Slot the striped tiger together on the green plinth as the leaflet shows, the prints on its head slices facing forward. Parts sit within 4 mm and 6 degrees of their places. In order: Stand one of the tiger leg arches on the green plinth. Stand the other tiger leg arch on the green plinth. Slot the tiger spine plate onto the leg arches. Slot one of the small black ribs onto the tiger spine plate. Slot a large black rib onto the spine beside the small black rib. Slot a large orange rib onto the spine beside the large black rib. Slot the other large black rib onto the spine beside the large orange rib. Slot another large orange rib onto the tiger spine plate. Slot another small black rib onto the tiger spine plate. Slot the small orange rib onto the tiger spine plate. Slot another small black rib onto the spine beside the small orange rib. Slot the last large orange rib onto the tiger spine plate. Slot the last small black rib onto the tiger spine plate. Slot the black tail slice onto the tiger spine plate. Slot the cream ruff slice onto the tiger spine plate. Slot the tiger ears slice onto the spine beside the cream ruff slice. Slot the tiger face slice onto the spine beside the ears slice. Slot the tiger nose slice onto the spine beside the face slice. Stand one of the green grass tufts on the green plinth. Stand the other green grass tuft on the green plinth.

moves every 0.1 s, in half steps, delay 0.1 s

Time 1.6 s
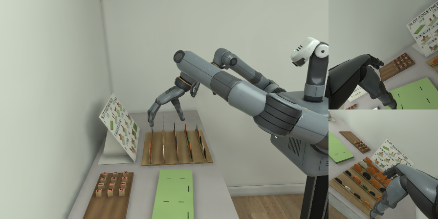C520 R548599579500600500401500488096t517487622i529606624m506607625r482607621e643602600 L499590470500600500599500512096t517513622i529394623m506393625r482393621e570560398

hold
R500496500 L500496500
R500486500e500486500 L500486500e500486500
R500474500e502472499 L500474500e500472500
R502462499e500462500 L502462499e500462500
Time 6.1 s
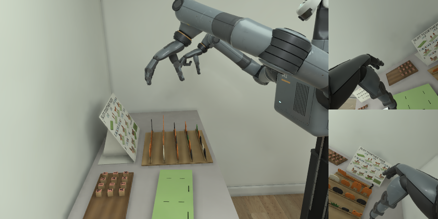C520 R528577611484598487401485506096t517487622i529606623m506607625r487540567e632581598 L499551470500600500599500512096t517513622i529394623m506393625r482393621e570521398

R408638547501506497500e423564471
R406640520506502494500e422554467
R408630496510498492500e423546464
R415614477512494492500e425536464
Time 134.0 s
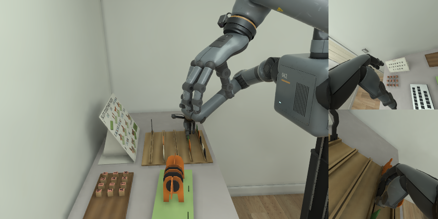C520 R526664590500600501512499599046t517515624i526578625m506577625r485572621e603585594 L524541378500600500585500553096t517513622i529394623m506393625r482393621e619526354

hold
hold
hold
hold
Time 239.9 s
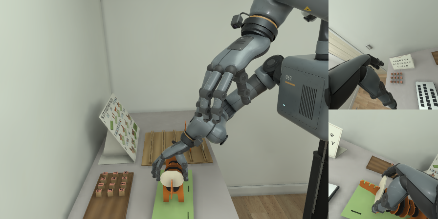C520 R502635441499598481402503518091t516498623i528596625m506615623r482611619e563605528 L530541366500600500582500557096t517513622i529394623m506393625r482393621e627527347

R501520502
R501512502
R500506500
hold
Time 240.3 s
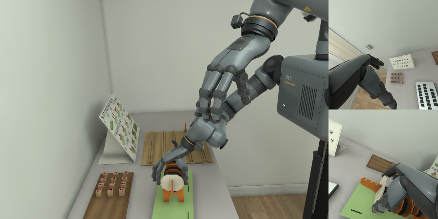C520 R502638441499598481402502518091t516498623i528596625m506615623r482611619e564606528 L530541366500600500582500557096t517513622i529394623m506393625r482393621e627527347

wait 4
Rt500501500i500499500r500501500
Rt500501500i500500501r500499500
Rt500499500i500501500r500501500
Rt500498500i500502500
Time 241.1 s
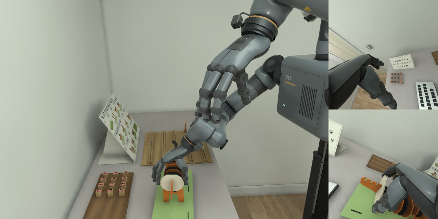C520 R502638441499598481402502518091t516498623i528597625m506615623r482611619e564606528 L530541366500600500582500557096t517513622i529394623m506393625r482393621e627527347

Rt500497500i500502500r500501500
Rt500494500i500505500m500499501r500499500
Rt500491499i501508499m500496501r500497501
Rm500494501r500496502
Rt501497499m500495501r500496502
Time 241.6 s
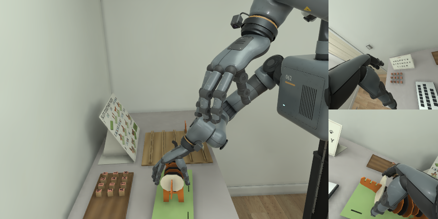C520 R502638441499598481402502518096t516490623i529603624m506613624r482611619e564606528 L530541366500600500582500557096t517513622i529394623m506393625r482393621e627527347

Rm500497500
Rm500498500
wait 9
R500492500
R500478500
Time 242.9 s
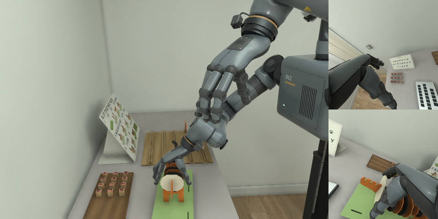C520 R502638441499598481402502518096t517487622i529604624m506608624r482608621e564606528 L530541366500600500582500557096t517513622i529394623m506393625r482393621e627527347

R501456502e488484501
R501434504e482478501
R500424523500498500500e485478514
R498430552501492502500e495484543
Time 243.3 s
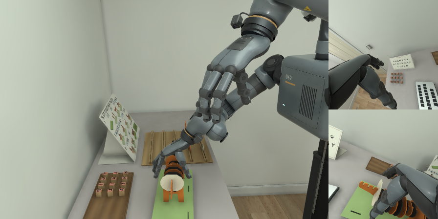C520 R502629441499598481402502518096t517487622i529604624m506608624r482608621e562603528 L530541366500600500582500557096t517513622i529394623m506393625r482393621e627526347

R497446580503486503500e505488571
R498466598505478503500e517490591
R496480605505474505500e529488600
R496488605505472505500e540484601
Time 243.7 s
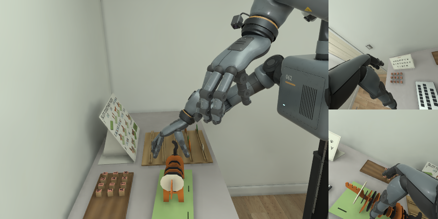C520 R501618457499598483400500508096t517487622i529604624m506608624r482607621e563600542 L530541366500600500582500557096t517513622i529394623m506393625r482393621e627527347

R496494607505470505500e548480601
R498498606505470505500e554474597
R498502606506472507500
R498502606506472507500
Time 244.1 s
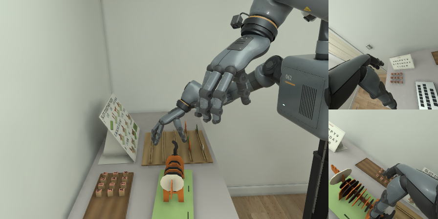C520 R500616480498599486401496486096t517487622i529604624m506608624r482607621e573596564 L530541366500600500582500557096t517513622i529394623m506393625r482393621e627526347

R498504606507472504500
R502504605507472504500
R504504607505472505500
R507504608505470505500
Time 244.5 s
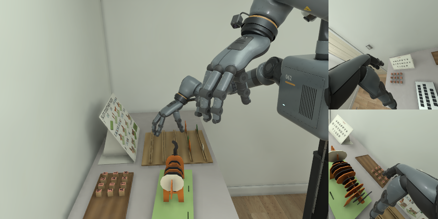C520 R500617503496599490407493465096t517487622i529604624m506608624r482607621e587587581 L530541366500600500582500557096t517513622i529394623m506393625r482393621e627526347

R509504608506470507500
R512504605506472507500
R514504604507472504500
R516504603507472504500
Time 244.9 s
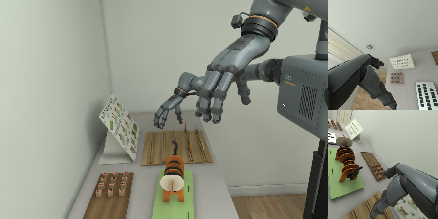C520 R502618527493600493417490445096t517487622i529604624m506608624r482607621e601574591 L530541366500600500582500557096t517513622i529394623m506393625r482393621e627526347

R518504603505470505500
R522504604505470505500
R525504605507470504500
R527506605507470504500
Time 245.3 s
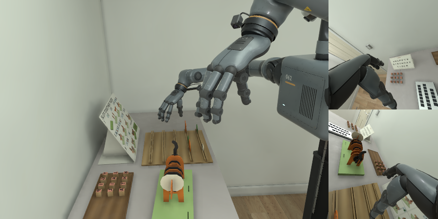C520 R505619550490599495432490428096t517487622i529604624m506608624r482607621e611570594 L530541366500600500582500557096t517513622i529394623m506393625r482393621e627526347

R531506604507470504500
R532506603507472504500
R532510601507472504500
R532514601507470502500
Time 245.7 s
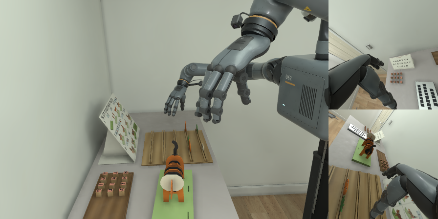C520 R512619573486599498449491414096t517487622i529604624m506608624r482607621e616575594 L530541366500600500582500557096t517513622i529394623m506393625r482393621e627526347

R532522601507470502500
R531530599507470504500e481504497
R530542595507470504500e474500497
R529556590507472502500
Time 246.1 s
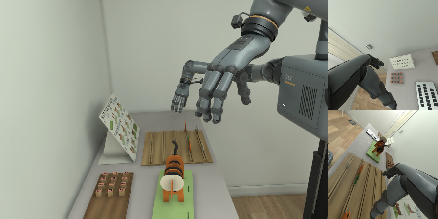C520 R518623595482598498470493405096t517487622i529604624m506608624r482607621e614577593 L530541366500600500582500557096t517513622i529394623m506393625r482393621e627526347

R524570572507476502500
R516584552504482501500
R510578530504490501500
R506560513
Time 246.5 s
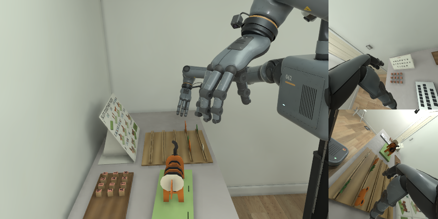C520 R523638611479598498487495401096t517487622i529604624m506608624r482607621e606580591 L530541366500600500582500557096t517513622i529394623m506393625r482393621e627527347

R503534503
R500514500
hold
hold
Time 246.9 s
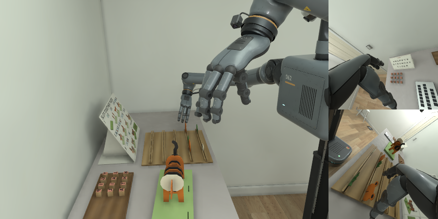C520 R524646612479598499489496401096t517487622i529604624m506608624r482607621e603584589 L530541366500600500582500557096t517513622i529394623m506393625r482393621e627526347

hold
hold
R500502500500498500500t500509502i499495501m500494500r501494500
R499506498t500514502i499489501m500488500r501488500
R499510498t500514501i499490500m500488500r501488500
